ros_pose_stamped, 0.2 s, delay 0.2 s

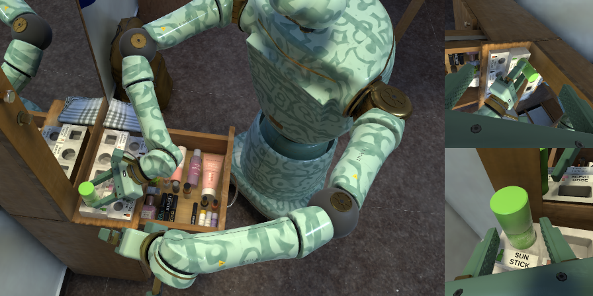R 728 -116 207, 81 -35 -47, -39 -92 1, 52. L 741 96 358, 14 -60 -78, 59 -58 56, 110. Base. Camera 801 358 1133, -39 -35 -85, -75 65 8
right_pose: {position: {x: 0.7275, y: -0.1161, z: 0.2070}, orientation: {x: 0.839, y: -0.170, z: 0.506, w: 0.107}}
right_gripper: {position: 0.0525}
left_pose: {position: {x: 0.7407, y: 0.0964, z: 0.3578}, orientation: {x: 0.889, y: 0.319, z: -0.037, w: 0.326}}
left_gripper: {position: 0.1095}
base: {forward: 0.0000, left: 0.0000, turn_left: 0.000}

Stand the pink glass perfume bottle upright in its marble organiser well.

right_pose: {position: {x: 0.6786, y: -0.0937, z: 0.2144}, orientation: {x: 0.817, y: -0.267, z: 0.504, w: 0.084}}
left_pose: {position: {x: 0.7404, y: 0.0967, z: 0.3582}, orientation: {x: 0.889, y: 0.319, z: -0.037, w: 0.327}}
left_gripper: {position: 0.1100}
base: {forward: 0.0000, left: 0.0001, turn_left: 0.000}
